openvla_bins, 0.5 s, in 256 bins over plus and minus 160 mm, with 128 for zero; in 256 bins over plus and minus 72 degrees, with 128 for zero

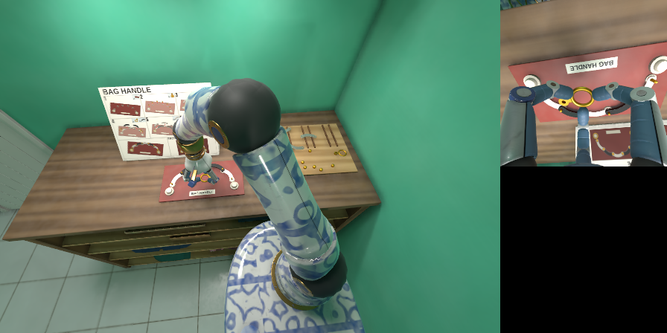R -172 44 751, 0 57 82, -84 -44 31, 31, tips 0 -25 132, 19 11 132, -20 11 131. Base. Head -6 56. Camera 711, 0 -57 -82

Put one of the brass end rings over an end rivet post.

60 139 121 128 92 74 29 128 128 128 128 128 128 128 128 128 128 128 128 128 128
